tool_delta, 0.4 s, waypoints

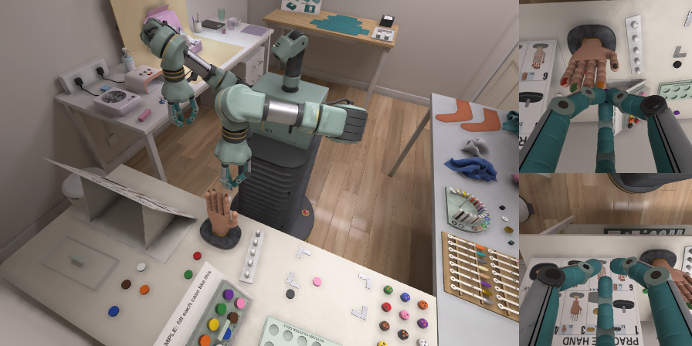R -225 522 711, 0 100 0, 58 0 -81, 13, tips 0 -14 147, 13 7 147, -13 7 147. L -49 558 476, -6 99 -15, 100 7 5, 1, tips 0 9 146, 7 -3 147, -8 -4 147. Base. Camera 844, 4 73 68, 100 -6 0

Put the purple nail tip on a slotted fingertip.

R500500500500500500501t500500500i500499500m500500500 L506468505498497479499t500500499i499501500m501500499 B500500500
